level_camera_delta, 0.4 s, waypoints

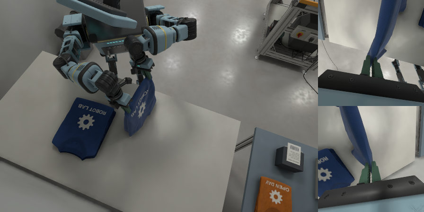R -122 837 366, 29 94 -17, 84 -34 -43, 6. L -26 839 562, 30 94 -15, -84 34 42, 7. Base. Camera 1159, 3 91 42, 100 -4 0

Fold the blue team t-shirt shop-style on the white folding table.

R501500500499500499499 L501500500499500499499 B500500500
